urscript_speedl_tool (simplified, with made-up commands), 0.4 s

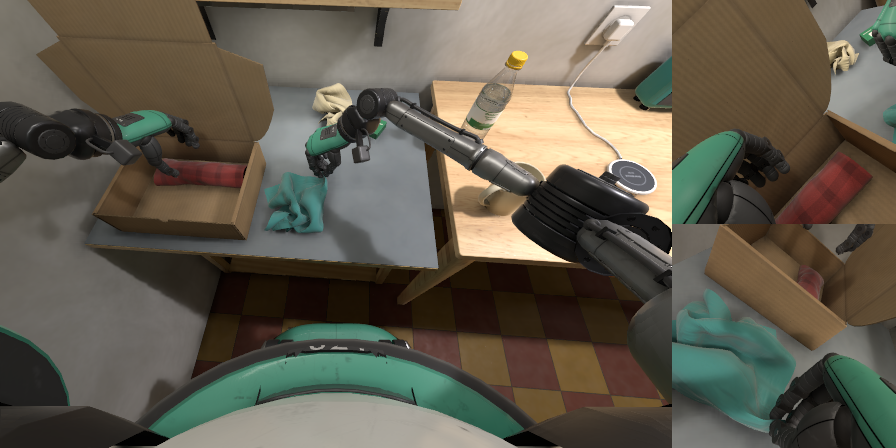R -30 505 402, 0 100 0, -99 0 14, 0, tips 16 42 122, 20 55 126, 5 40 122, -13 47 121, -28 49 109. L -317 407 364, 5 99 13, -34 14 -93, 58, tips 15 -10 124, 21 -83 125, 4 -84 125, -12 -84 121, -28 -86 109. Base. Head 0 55. Camera 543, 0 89 46, 100 0 0

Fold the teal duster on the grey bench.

right: speedl(in_tool([-0.021, -0.089, -0.011, 0.00, -0.01, 0.07]), a=5)
right: rq_move(254)
right: set_thumb([0.000, 0.000, 0.000])
right: set_index([0.000, 0.000, 0.000])
right: set_middle([0.000, 0.000, 0.000])
right: set_ring([0.000, 0.000, 0.000])
right: set_little([0.000, 0.000, 0.000])
left: speedl(in_tool([0.000, 0.000, 0.000, 0.00, 0.00, 0.00]), a=5)
left: rq_move(100)
left: set_thumb([0.000, 0.000, 0.000])
left: set_index([0.000, 0.000, 0.000])
left: set_middle([0.000, 0.000, 0.000])
left: set_ring([0.000, 0.000, 0.000])
left: set_little([0.000, 0.000, 0.000])
set_base([0.000, 0.000, 0.000])
set_head([0.00, 0.00])
